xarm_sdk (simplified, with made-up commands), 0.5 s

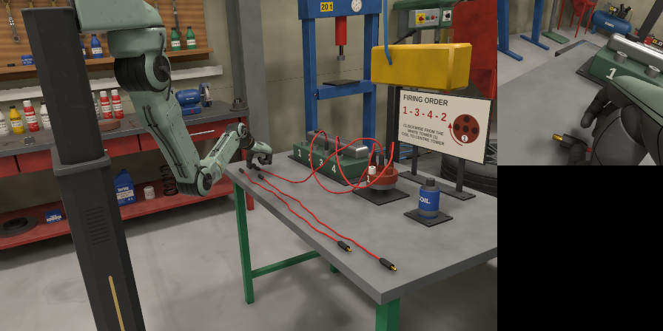R 610 388 19, 7 29 -95, 100 2 8, 15, tips 22 32 129, 23 81 131, 8 52 89, -14 49 80. Base. Camera -153 -1023 575, 43 85 -32, 88 -47 -8
arm.set_servo_cartesian([609.6, 387.7, 19.5, 175.4, -17.0, 92.3])
arm.set_gripper_position(114)
arm.move_thumb(22.0, 32.0, 128.8)
arm.move_index(22.9, 80.7, 130.6)
arm.move_middle(7.6, 52.5, 89.3)
arm.move_ring(-13.8, 48.7, 79.9)
base.move(0.0, 0.0, 0.0)

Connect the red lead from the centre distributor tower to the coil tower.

arm.set_servo_cartesian([610.2, 390.1, -4.5, 175.3, -17.0, 92.3])
arm.move_thumb(21.9, 31.7, 128.9)
arm.move_index(22.8, 80.4, 130.5)
arm.move_middle(7.6, 52.5, 89.2)
arm.move_ring(-13.8, 48.8, 79.9)
base.move(0.1, 0.0, 0.0)
